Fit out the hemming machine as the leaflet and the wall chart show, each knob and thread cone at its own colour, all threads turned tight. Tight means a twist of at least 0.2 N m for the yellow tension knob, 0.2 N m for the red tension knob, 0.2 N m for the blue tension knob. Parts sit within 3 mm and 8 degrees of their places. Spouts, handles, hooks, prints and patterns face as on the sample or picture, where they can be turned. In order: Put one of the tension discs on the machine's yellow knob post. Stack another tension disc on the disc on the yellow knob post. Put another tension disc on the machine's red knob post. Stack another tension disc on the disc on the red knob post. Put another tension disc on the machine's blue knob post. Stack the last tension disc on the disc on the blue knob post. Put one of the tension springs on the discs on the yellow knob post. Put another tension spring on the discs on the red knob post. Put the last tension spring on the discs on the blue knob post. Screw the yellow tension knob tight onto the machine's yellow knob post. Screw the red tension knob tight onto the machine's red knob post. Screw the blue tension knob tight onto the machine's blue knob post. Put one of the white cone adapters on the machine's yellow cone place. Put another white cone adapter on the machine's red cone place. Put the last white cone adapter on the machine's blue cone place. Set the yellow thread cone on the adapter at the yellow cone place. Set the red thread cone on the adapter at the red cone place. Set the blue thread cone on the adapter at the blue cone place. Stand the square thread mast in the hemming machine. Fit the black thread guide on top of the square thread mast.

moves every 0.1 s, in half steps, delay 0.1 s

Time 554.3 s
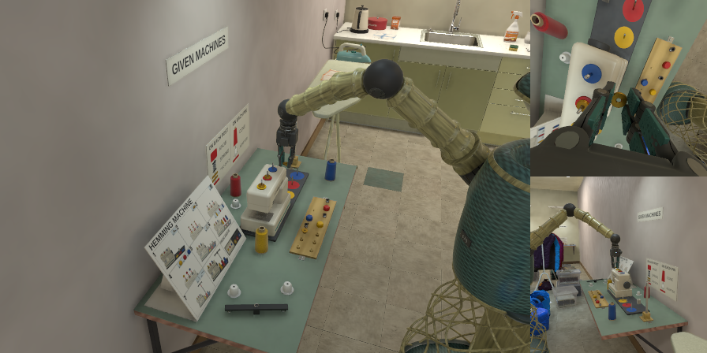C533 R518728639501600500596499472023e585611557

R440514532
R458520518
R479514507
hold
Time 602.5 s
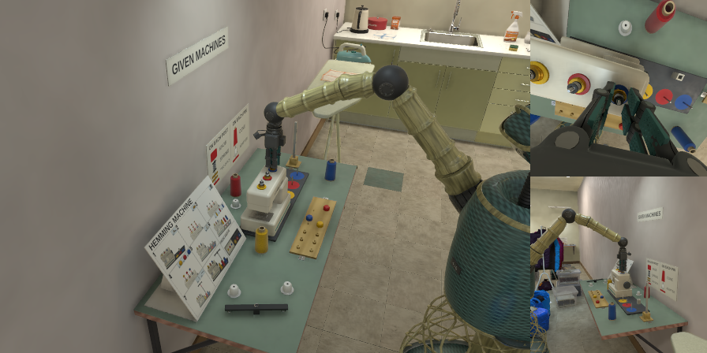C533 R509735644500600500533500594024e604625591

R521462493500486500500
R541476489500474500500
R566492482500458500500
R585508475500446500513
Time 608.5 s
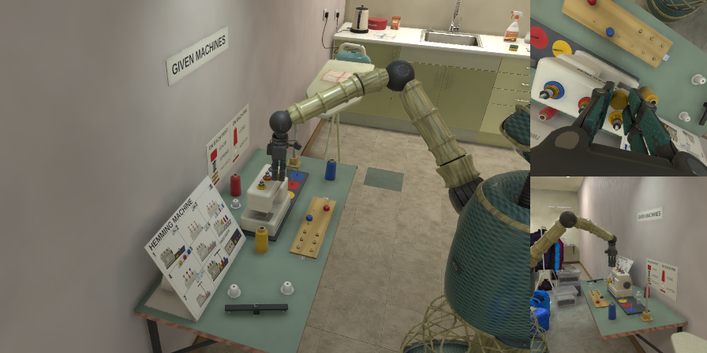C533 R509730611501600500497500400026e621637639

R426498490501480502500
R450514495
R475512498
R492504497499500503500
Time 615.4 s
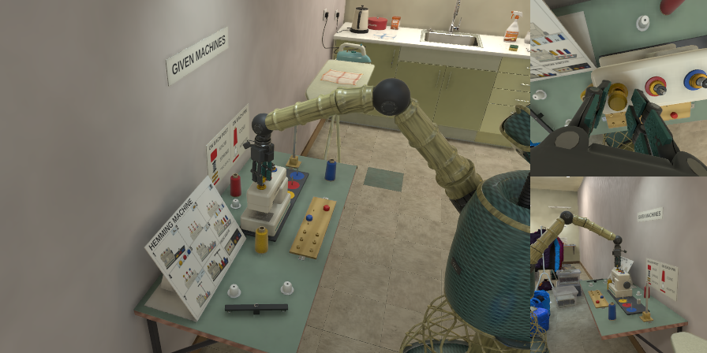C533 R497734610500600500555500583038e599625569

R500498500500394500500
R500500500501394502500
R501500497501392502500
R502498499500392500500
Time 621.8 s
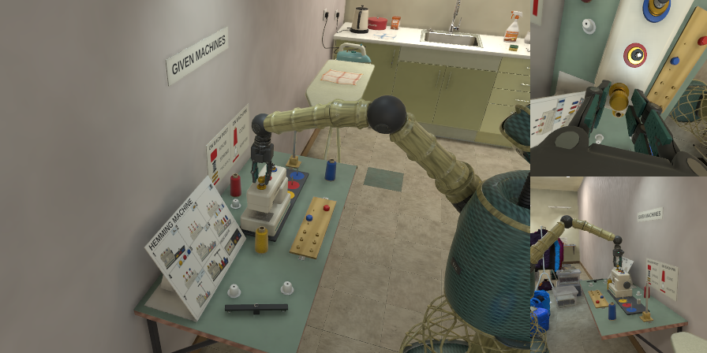C533 R497734610500600500600500497038e593632551

R499500498500390500500
R500498500502390499500
R500498500501388502500
R500498500500388500500
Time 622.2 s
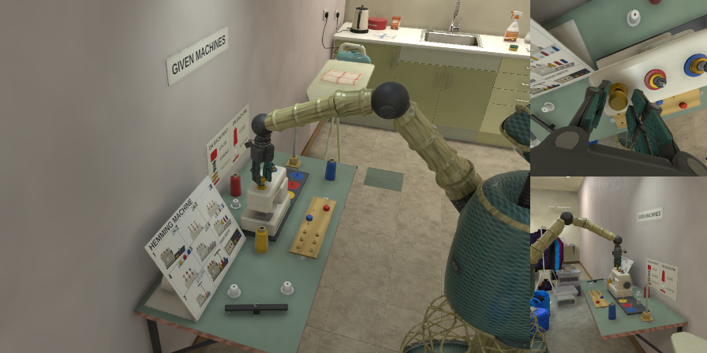C533 R497734610500600500569499572038e598626566

R500498500500390500500
R500500500500390500500
R502500499501390502500e519494570
R502498499501392502500
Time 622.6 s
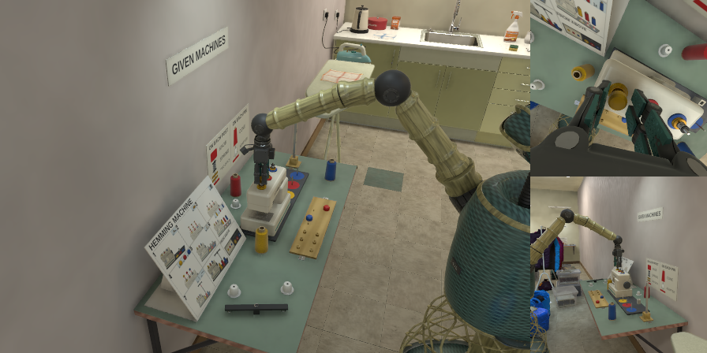C533 R497734610500600500503500600038e602624578

R501498497500390500500
R499500498500390500500
R500500500500390500500
R502498499500390500500
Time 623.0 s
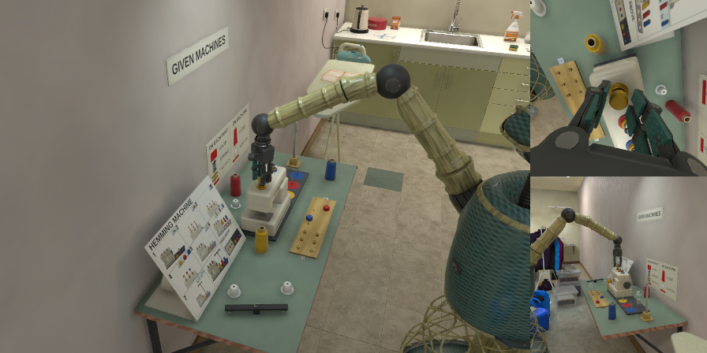C533 R497734610500600500422500562038e606625599

R502498499501390502500
R500500500501390502500
R500500500500414500500
R499500498500460500500
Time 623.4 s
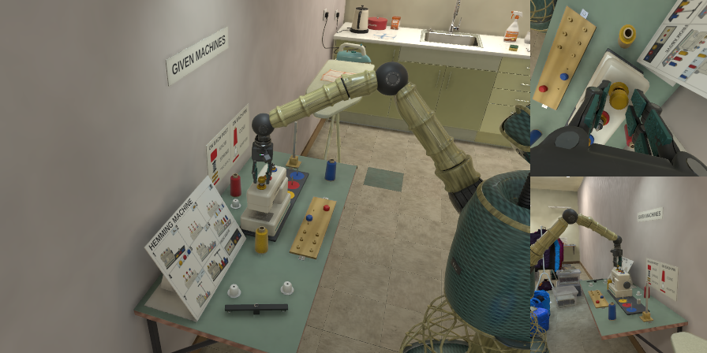C533 R497734610500600500401500486038e609630614

R500500496500490500500
hold
R502498499500502500463
R501500502
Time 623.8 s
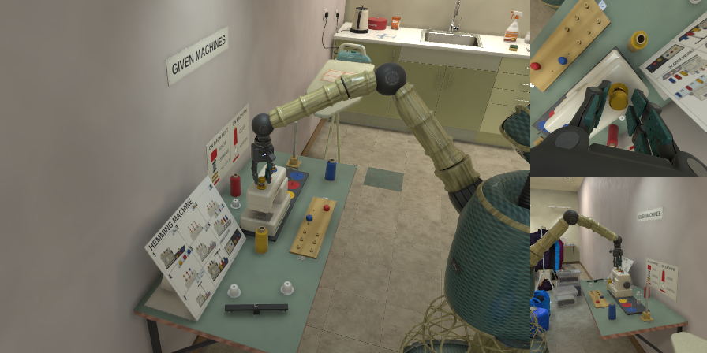C533 R497734610500600500403500476038e609630614

hold
hold
R502500499500524500500
R502500499500568500500
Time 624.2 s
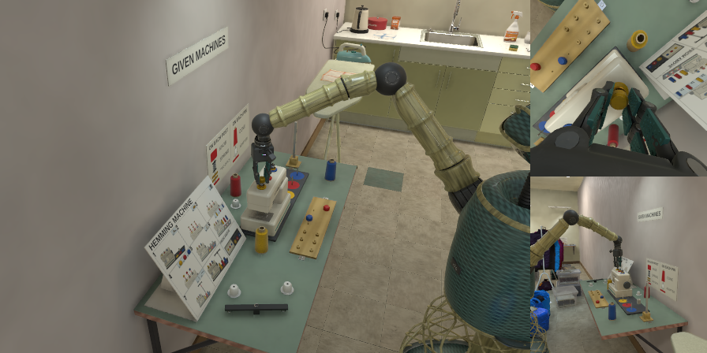C533 R497734610500600500402500478026e609629613

R502500499499598498500
R501500497499608498500
R500500500499610498500
R500500500499610498500
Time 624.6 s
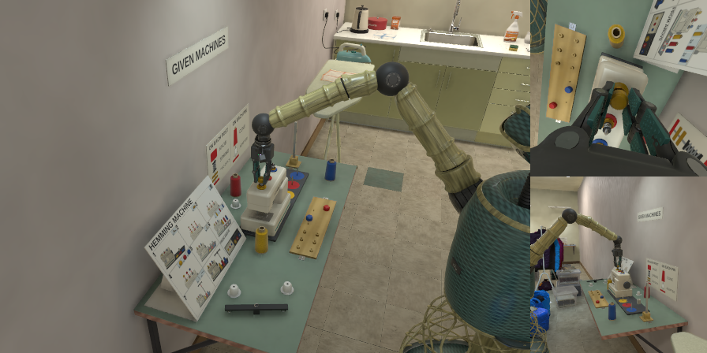C533 R497734610499600499412500548026e607625599

R500500500501610497500e480490413
R500500500501608497500
R500500500499608498500
R498500501499608498500
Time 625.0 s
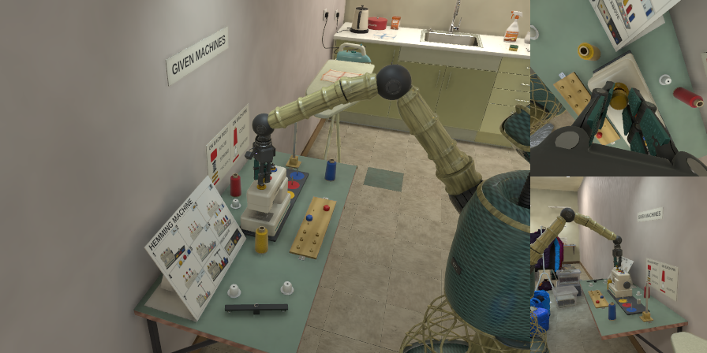C533 R497734610499600500475500597026e603623582

R498500501499610498500
R498500501499610498500
R499500503499610498500e476520423
R499500503498608501500
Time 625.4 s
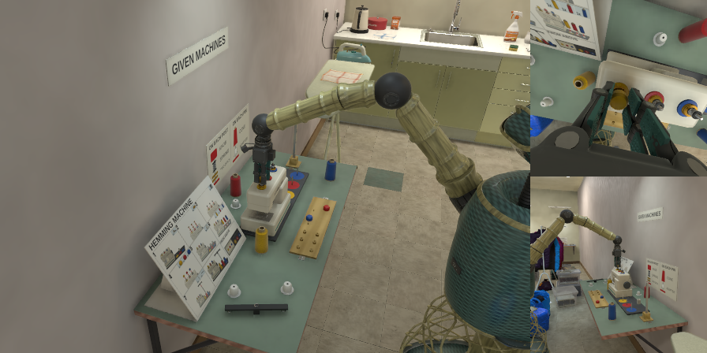C533 R497734610500600500554500584026e598626565

R499500503500608500500
R499500503500608500500
R499500503500610500500
R499500503500610500500e475536437
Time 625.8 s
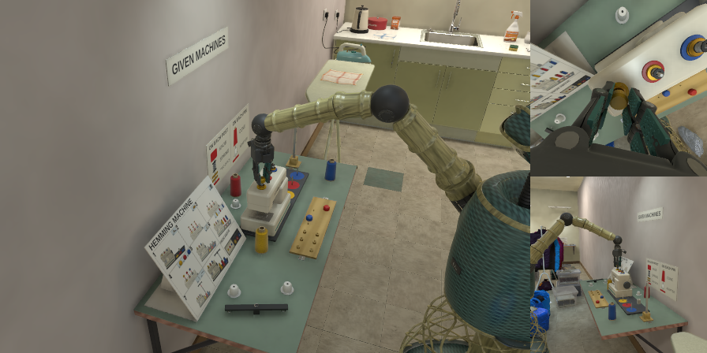C533 R497734610500600500598500518026e594632551

R501500502500608500500
R501500502500608500500
R502500504500610500500
R502500504499610498500e477544451
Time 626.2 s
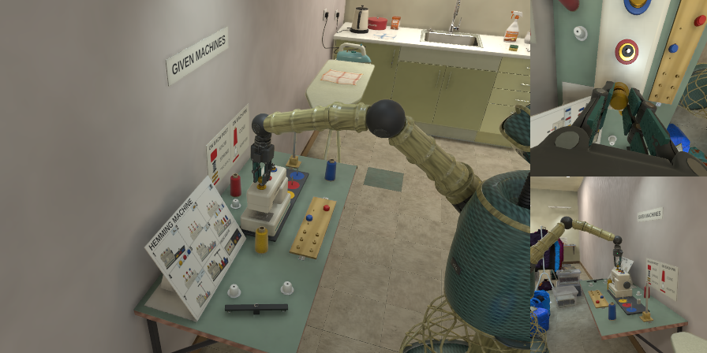C533 R497734610499600500580500440026e589639540

R501500502499608498500
R501500502501608497500
R501500502499610498500
R501500502499610498500e480544467
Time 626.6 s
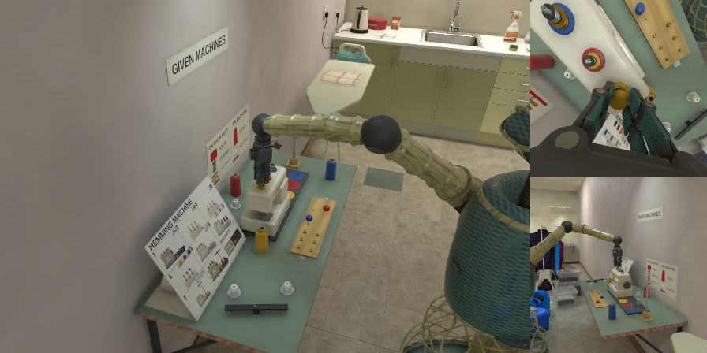C533 R497734610499600500511500401026e585648531

R503500501499588498500
R503500501499552498500
R503500501499524498500
R502500499
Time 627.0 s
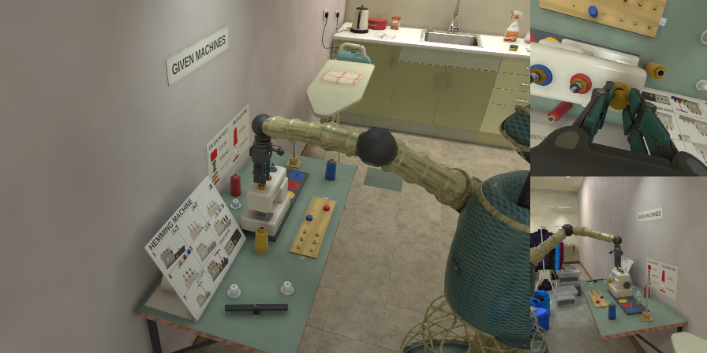C533 R497734610499600501458500409026e583653527

hold
R503500501
hold
R503500501499500498512
hold
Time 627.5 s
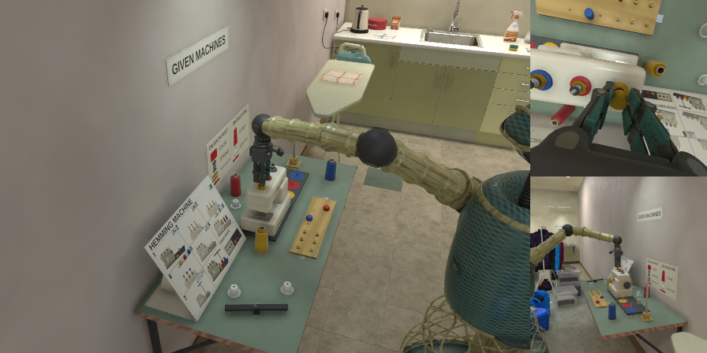C533 R497734610499600501456500410026e583653527

hold
hold
R499500498500474500500
R500500500500430500500e510478518
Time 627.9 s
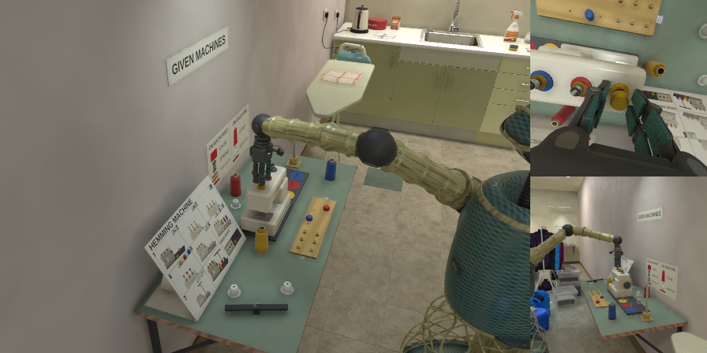C533 R497734610500600500458500409038e583652528

R500498500500400500500
R500498500500392500500
R499498498500390500500e518462532
R501498497500390500500
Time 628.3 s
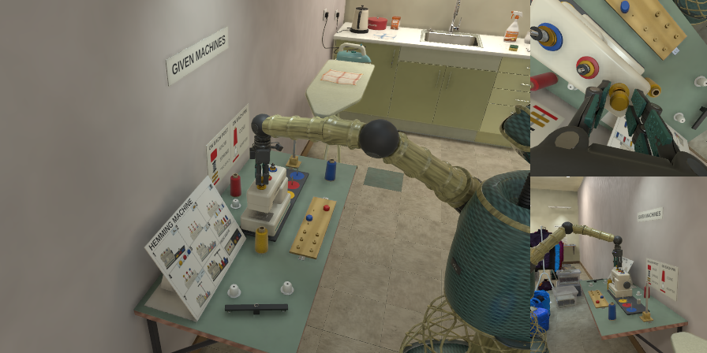C533 R497734610500600500529500404038e586645535

R501498497501390502500
R503498501501390502500
R501498502500390500500e520464548
R500498500500390500500
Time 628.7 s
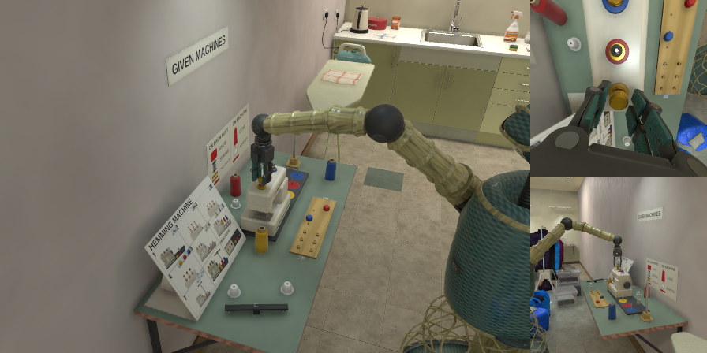C533 R497734610500600500590500457038e591636544

R500500500500390500500
R502498499500390500500
R500498500501390502500
R500500500501390502500e522476560
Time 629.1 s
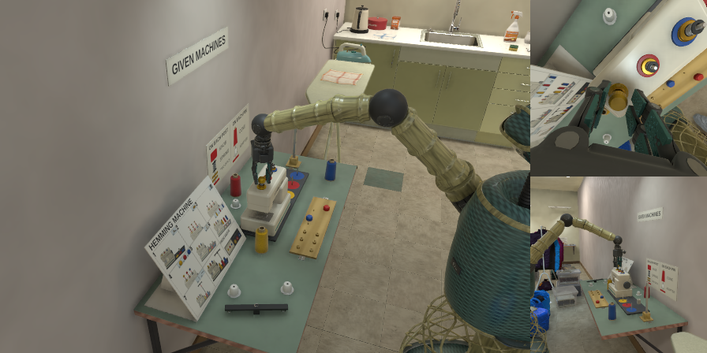C533 R497734610500600500593500538038e596629558

R500500500500390500500
R501498497502390499500
R500498500501390502500
R502500499500390500500
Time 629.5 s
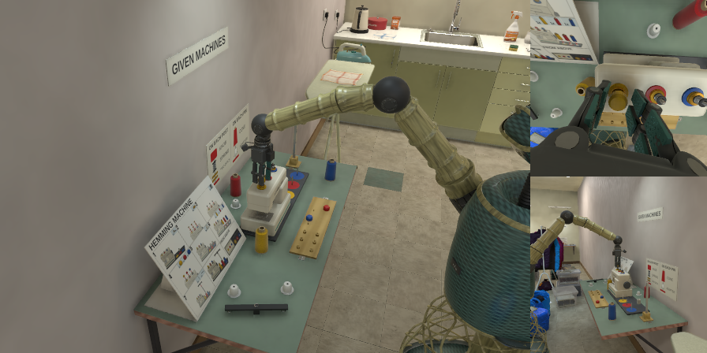C533 R497734610500600500534500594038e600625573

R502500499500390500500
R500500500500390500500
R500498500500390500500
R500498500500392500500
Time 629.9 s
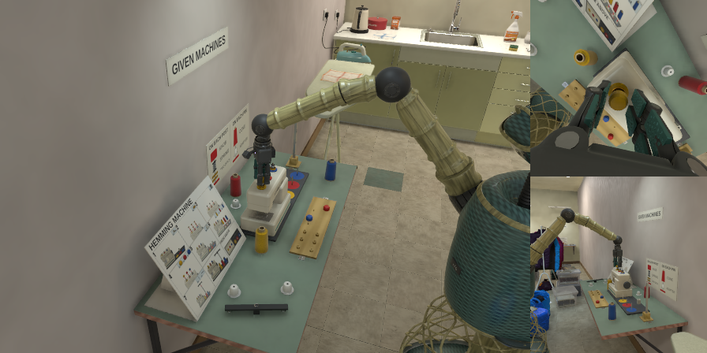C533 R497734610500600500454500589038e604624590

R501500497501392502500e515508570
R502500499501390502500
R502498499500390500500
R500498500500390500500
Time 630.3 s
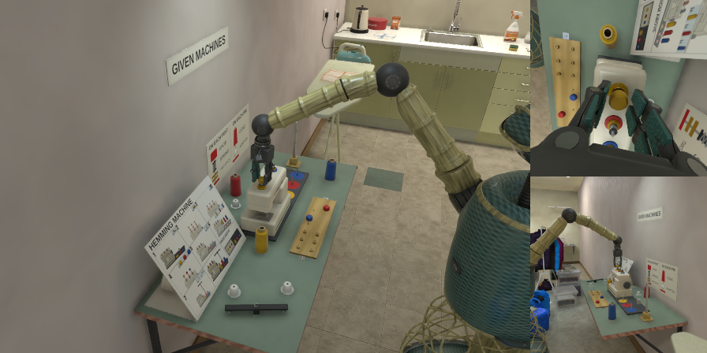C533 R497734610500600500403500526038e608627606

R499500498500390500500
R501500497500390500500
R501500497500390500500
R500500500500392500500
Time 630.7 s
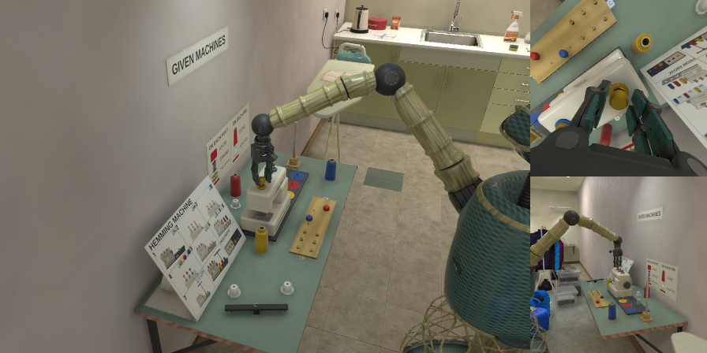C533 R497734610500600500416500446038e609633621

R500500500500416500500
R500498500500458500500
R501498497
hold
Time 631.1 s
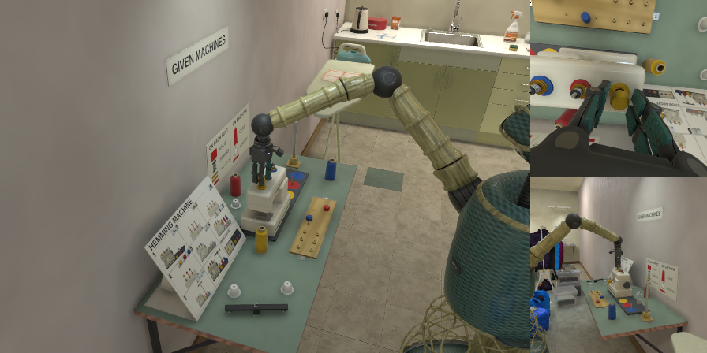C533 R497734610500600500452500412038e610637627

R501500497500502500462
hold
hold
hold
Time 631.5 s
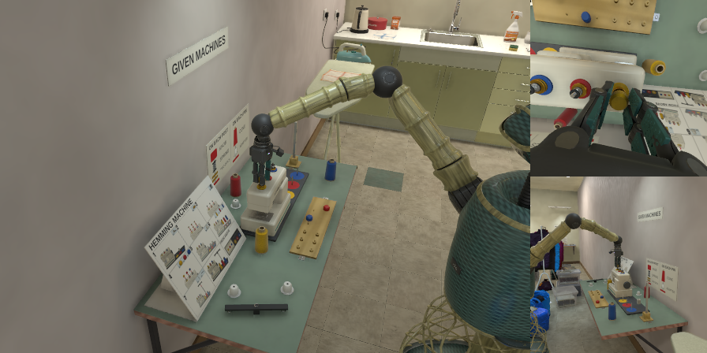C533 R497735610500600500451500413026e610637627

R500498500500504500500
R500498500500512500500
R500498500501512502500
hold
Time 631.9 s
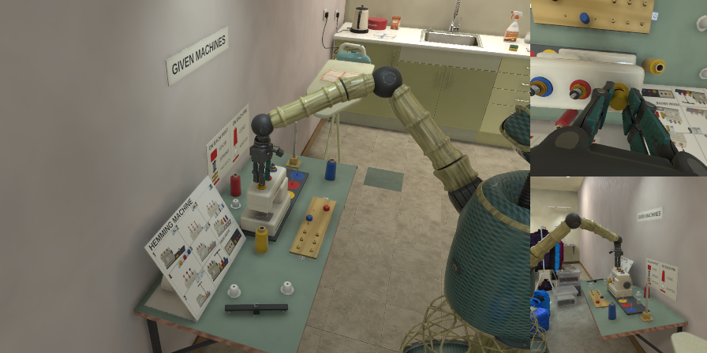C533 R497735610500600500446500416025e610636626

R500498500500502500500
hold
hold
R500498500500542500500
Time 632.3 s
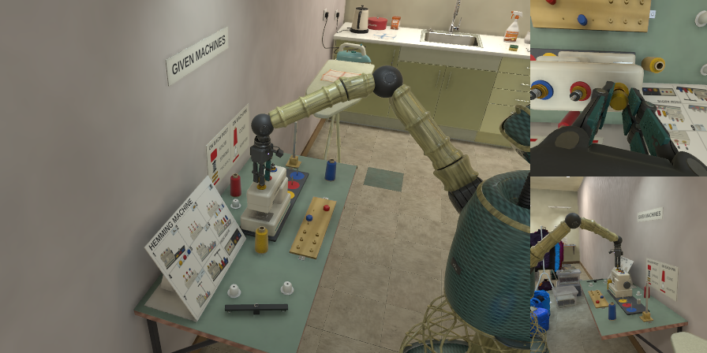C533 R497735610500600500445500416025e610636626

R500498500500584500500
R500500500500600500500
R500500500500602500500
R500500500500602500500
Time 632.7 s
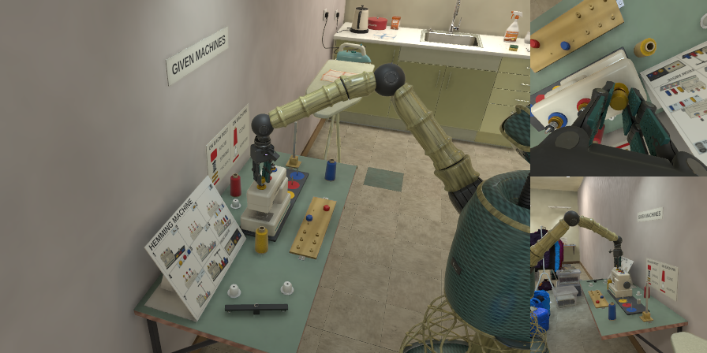C533 R497734610500600500405500470025e609631615

R500500500500602500500
R500500500500602500500
R500500500500602500500
R500500500500600500500
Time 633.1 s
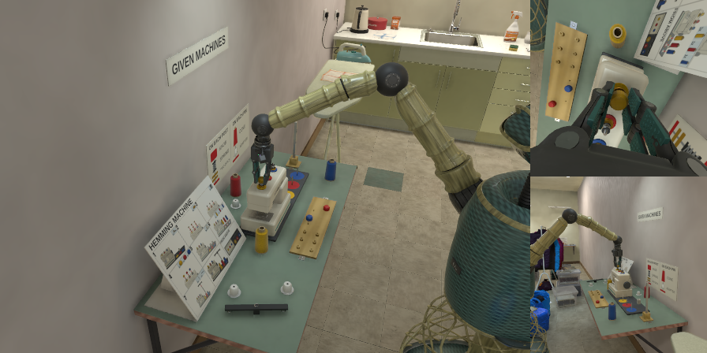C533 R497734610500600500410500545025e607626601

R500500500500600500500e485486424
R500500500500600500500
R500498500500600500500
R500498500499600498500
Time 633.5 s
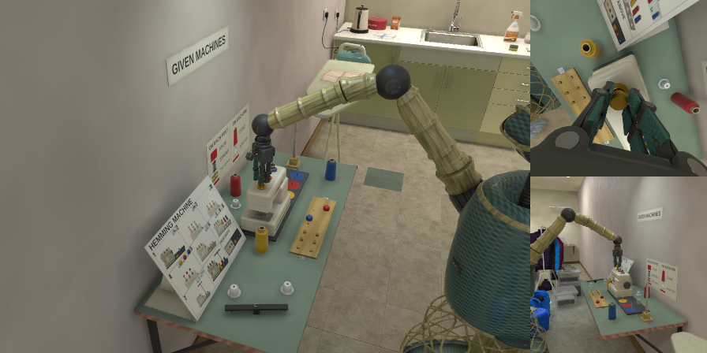C533 R497734610499600500465500594025e604624585

R501500502499600498500
R500498500499600498500
R500498500499596498500
R500498500499566498500
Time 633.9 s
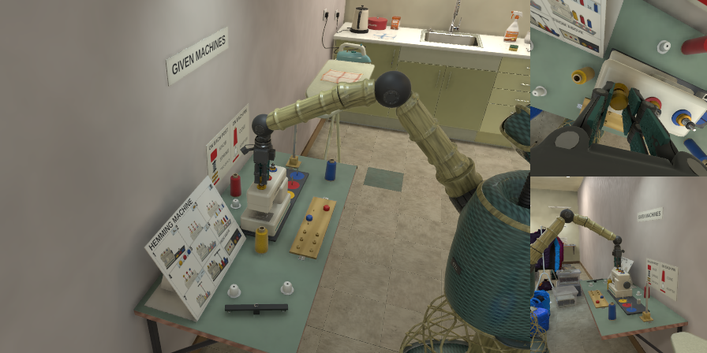C533 R497734610500600500530500595025e601624574

R500498500499534498500
R501498502
hold
R501498502498500501500
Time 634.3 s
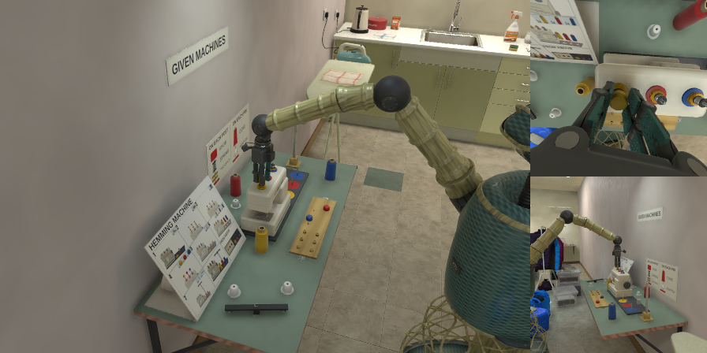C533 R497734610500600501552500585025e599626567

hold
hold
R500498500498540501500e490510472
R500500500497582499500
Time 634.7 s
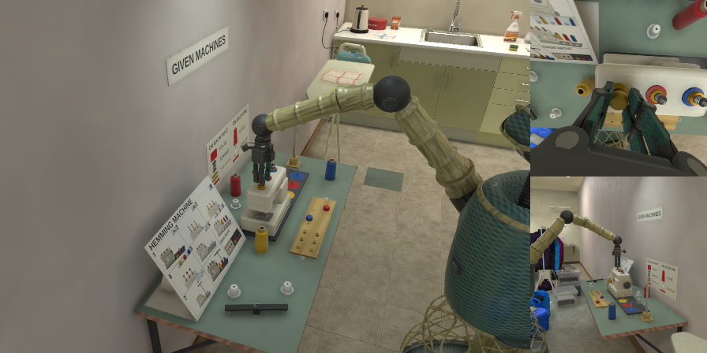C533 R497734610500600500563500578025e598626564

R500500500497598499500
R500498500498600501500
R501498502500600500500
R501500502500600500500
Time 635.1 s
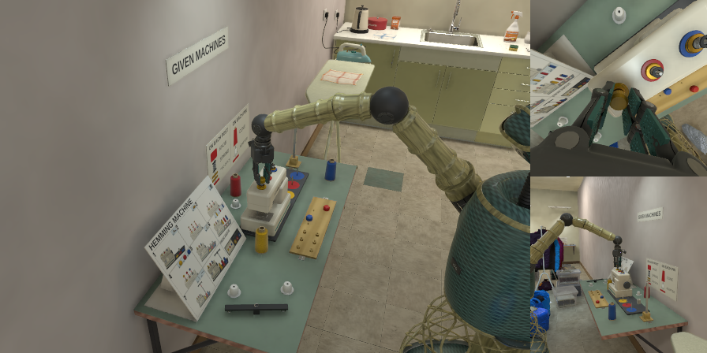C533 R497734610500600500599500515025e594632552

R501500502500600500500
R501500502500600500500e478536449
R501500502500602500500
R501500502500602500500
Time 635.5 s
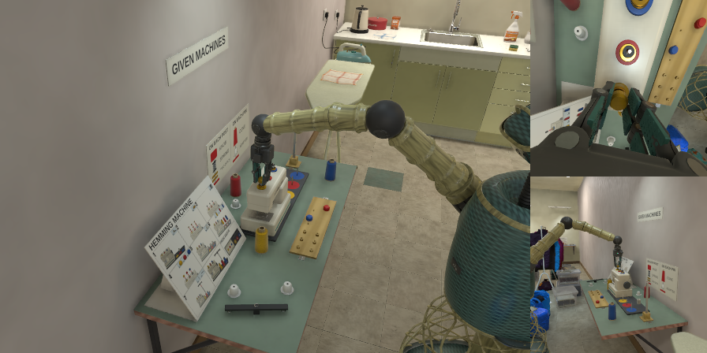C533 R497734610500600500582500443025e589639541

R501500502500602500500
R501500502499604498500e480540459
R500500500499604498500
R500500500500604500500
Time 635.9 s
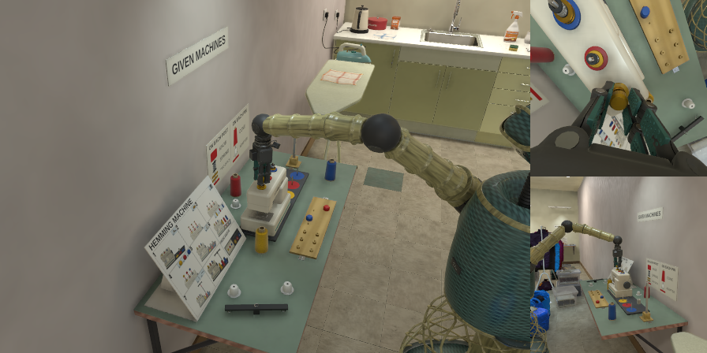C533 R497734610500600499522499402027e586646533

R501500502500604500500e483542466
R500500500502600499500
R499500498501572497500
R500500500500542500500
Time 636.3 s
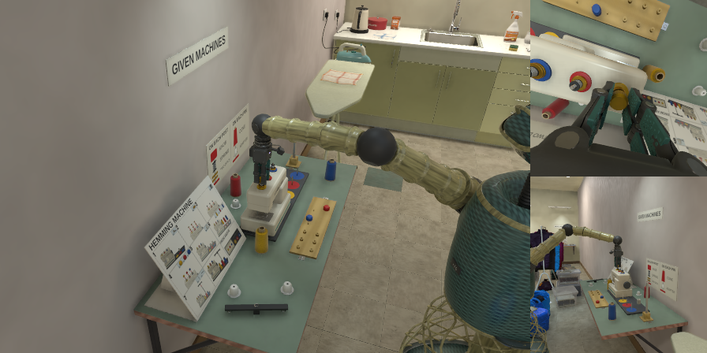C533 R497734610500600500460500408025e583653527

R500500500500522500500
hold
hold
R499500498500508500512
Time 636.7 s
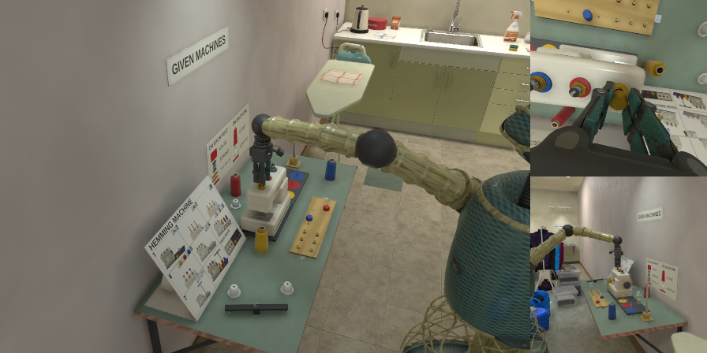C533 R497734610500600500454500411025e583654527

R500500500
hold
hold
R502496499
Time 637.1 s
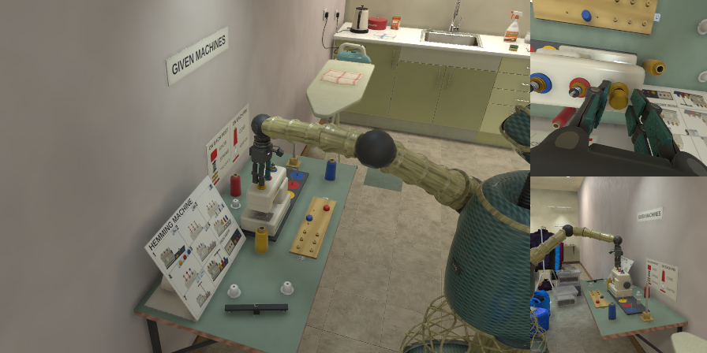C533 R497734610500600500452500412038e582654527

R502480499
R504462500500498500500
R522462499500482500500
R541474500500462500500e528468488
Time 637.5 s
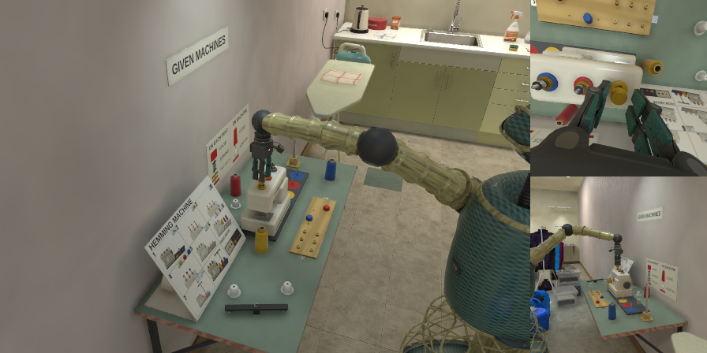C533 R499728610500600500456500410038e585650527

R555490501500448500500
R563500504502442499500e545440503
R565512509502438499500e551428522
R563520514500438500500
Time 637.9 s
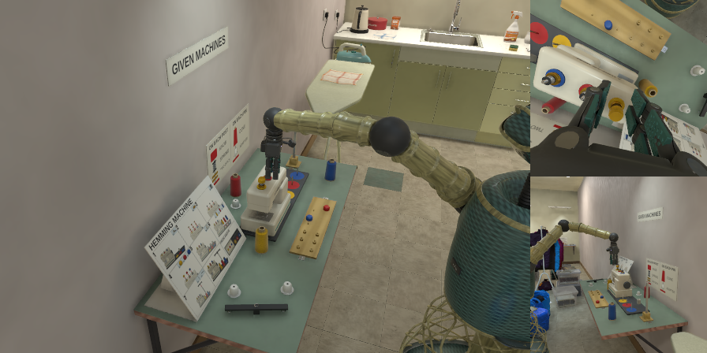C533 R512728611500600500497500400038e594638528

R557530517500438500500
R551534517502438499500
R548538521502438499500
R546540526500440500500
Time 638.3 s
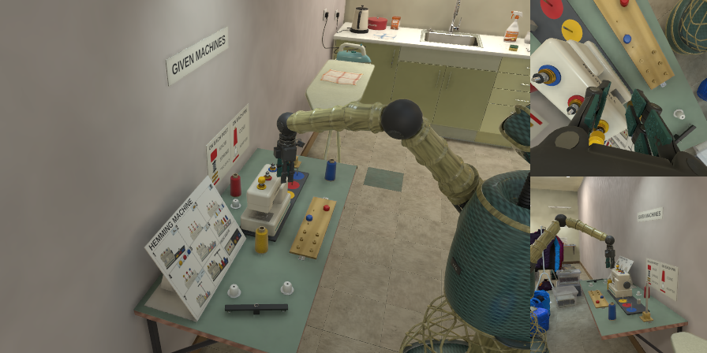C533 R523735615500600501543501410038e600629534

R543544529499440498500
R542544528500438500500
R540544527500438500500
R540544527502438499500
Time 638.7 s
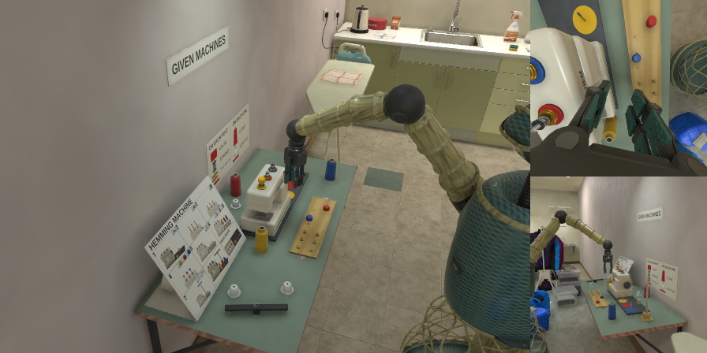C533 R533745621500600500579500438038e604623548

R540546528502438499500
R540546527500440500500
R541544526500440500500
R540544527500438500500
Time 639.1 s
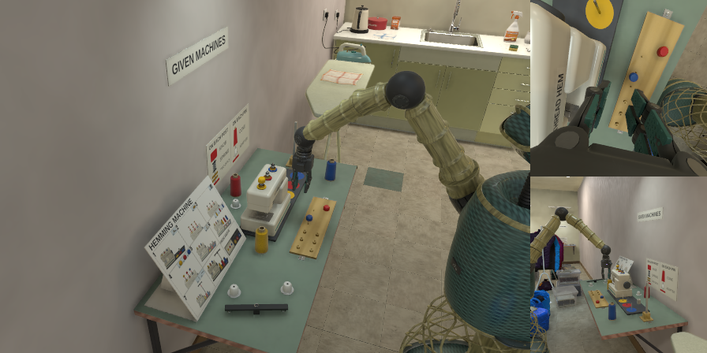C533 R541756627500600500598500480038e608618564

R540544528502438499500
R542544528502440499500
R541542526501440502500
R543542525500438500500
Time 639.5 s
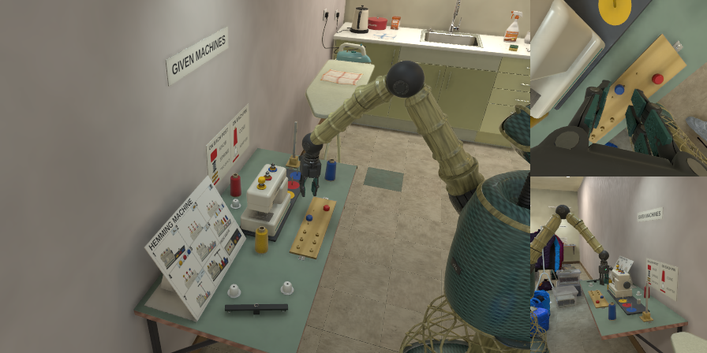C533 R549764632500600500598500521038e611617577

R544542527500440500500
R543544525500440500500
R545542524502438499500
R547542523502438499500
